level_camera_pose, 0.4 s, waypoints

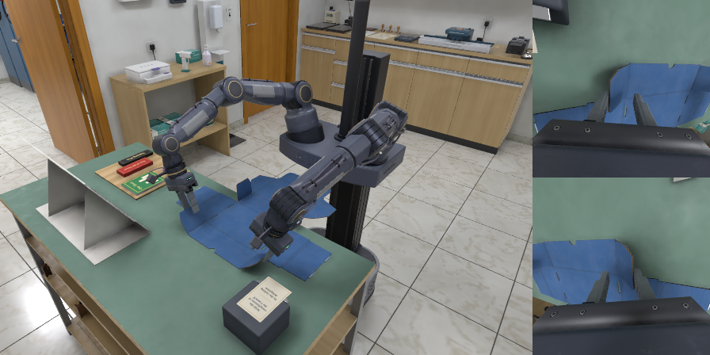R -245 711 945, 30 92 -25, -70 39 59, 40. L -13 713 746, -30 92 25, -70 -39 60, 40. Base. Camera 770, 0 53 85, 100 0 0
R439678486530592475430539559040 L497678436470592525430461560040 B500500500

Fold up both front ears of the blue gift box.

R448673478535589470432546557040 L487674445465589530433454558040
